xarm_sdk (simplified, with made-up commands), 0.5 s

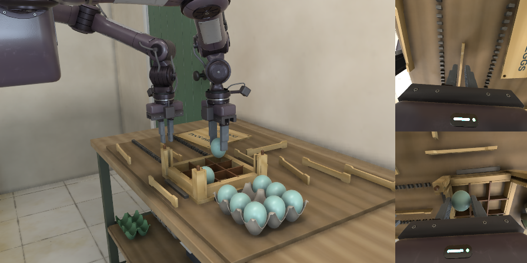R 540 -22 92, 0 0 -100, -4 -100 0, 44. L 487 200 64, 0 0 -100, 100 -6 0, 16. Base. Camera -20 -838 416, 50 82 -28, 85 -52 -3
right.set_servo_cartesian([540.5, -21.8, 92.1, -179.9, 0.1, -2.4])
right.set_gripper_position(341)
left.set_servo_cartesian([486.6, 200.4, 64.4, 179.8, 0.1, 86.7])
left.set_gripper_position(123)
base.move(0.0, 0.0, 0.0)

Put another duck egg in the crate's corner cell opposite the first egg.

right.set_servo_cartesian([541.3, -20.4, 90.2, -179.8, -0.1, -2.4])
right.set_gripper_position(273)
left.set_servo_cartesian([486.3, 199.2, 64.8, 179.8, 0.0, 86.7])
base.move(0.1, -0.1, 0.0)
